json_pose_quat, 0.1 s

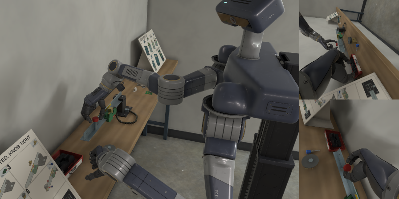R 594 -38 137, 0 -1 -100, 74 67 0, 31, tips 15 24 125, 24 70 125, 6 70 125, -10 39 63, -21 39 58. L 468 248 113, 71 1 -71, -4 100 -2, 20, tips 15 -22 124, 15 -71 125, 7 -44 74, -10 -40 66, -21 -39 59. Base. Camera 133 860 721, 21 -87 -44, -96 -26 5
{"right": {"position": [0.594, -0.038, 0.137], "rotation": [0.003, 0.404, 0.915, -0.003], "gripper": 0.031, "thumb": [0.015, 0.024, 0.125], "index": [0.024, 0.070, 0.125], "middle": [0.006, 0.070, 0.125], "ring": [-0.010, 0.039, 0.063], "little": [-0.021, 0.039, 0.058]}, "left": {"position": [0.468, 0.248, 0.113], "rotation": [0.384, -0.022, 0.923, -0.005], "gripper": 0.020, "thumb": [0.015, -0.022, 0.124], "index": [0.015, -0.071, 0.125], "middle": [0.007, -0.044, 0.074], "ring": [-0.010, -0.040, 0.066], "little": [-0.021, -0.039, 0.059]}, "base": [0.000, 0.000, 0.000]}

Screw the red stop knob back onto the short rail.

{"right": {"position": [0.593, -0.038, 0.136], "rotation": [-0.001, 0.173, 0.985, -0.001], "gripper": 0.030, "index": [0.024, 0.069, 0.125], "ring": [-0.010, 0.039, 0.064], "little": [-0.021, 0.039, 0.059]}, "left": {"thumb": [0.015, -0.023, 0.124], "index": [0.015, -0.072, 0.125]}}
